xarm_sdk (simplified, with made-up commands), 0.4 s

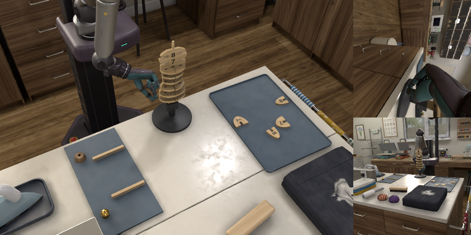R 416 87 914, 75 13 -64, -17 98 0, 0, tips 15 37 124, 17 51 125, 6 44 75, -10 40 66, -21 40 59. Base. Camera 1324 -360 1950, -56 34 -75, 50 86 1
arm.set_servo_cartesian([416.0, 86.7, 913.6, -179.9, 50.0, -169.9])
arm.set_gripper_position(0)
arm.move_thumb(15.4, 37.1, 124.3)
arm.move_index(16.8, 50.6, 125.4)
arm.move_middle(6.1, 43.5, 74.7)
arm.move_ring(-10.2, 40.1, 66.0)
arm.move_little(-21.0, 39.5, 59.1)
base.move(0.0, 0.0, 0.0)

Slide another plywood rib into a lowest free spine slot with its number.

arm.set_servo_cartesian([430.0, 90.4, 892.8, -179.9, 50.0, -169.9])
arm.move_thumb(15.3, 43.9, 122.7)
arm.move_index(17.7, 45.5, 123.6)
arm.move_middle(6.1, 43.5, 72.7)
arm.move_ring(-10.2, 40.1, 65.0)
arm.move_little(-20.6, 39.5, 59.0)
